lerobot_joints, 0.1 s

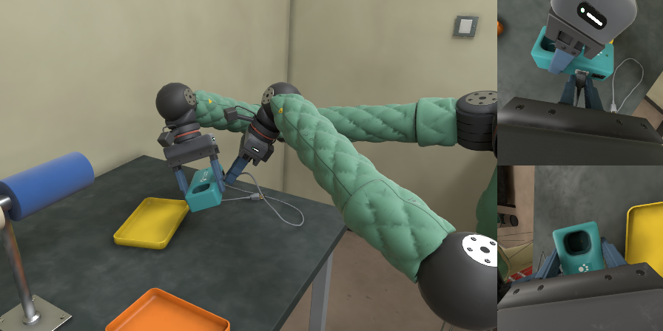R joints 72 51 -54 91 -75 103 -20, 812 -325 123, -15 43 -89, 86 -40 -33, 70. L joints 89 -1 -78 92 59 -89 65, 742 -343 141, 49 -22 -84, -41 -91 -1, 18. Torso joints 497. Camera 1026 462 556, -34 -84 -41, -93 38 0
{"right_j1.pos": 72.5, "right_j2.pos": 50.6, "right_j3.pos": -53.8, "right_j4.pos": 90.7, "right_j5.pos": -75.5, "right_j6.pos": 102.7, "right_j7.pos": -19.6, "right_grip.pos": 64, "left_j1.pos": 88.8, "left_j2.pos": -1.0, "left_j3.pos": -78.2, "left_j4.pos": 91.6, "left_j5.pos": 58.5, "left_j6.pos": -88.7, "left_j7.pos": 64.8, "left_grip.pos": 16, "t1.pos": 497.0}

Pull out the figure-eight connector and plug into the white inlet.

{"right_j1.pos": 72.6, "right_j2.pos": 50.6, "right_j3.pos": -53.8, "right_j4.pos": 91.0, "right_j5.pos": -75.2, "right_j6.pos": 102.8, "right_j7.pos": -18.4, "right_grip.pos": 54, "left_j1.pos": 88.5, "left_j2.pos": -1.2, "left_j3.pos": -78.6, "left_j4.pos": 90.6, "left_j5.pos": 57.3, "left_j6.pos": -87.8, "left_j7.pos": 64.7, "left_grip.pos": 0, "t1.pos": 497.0}
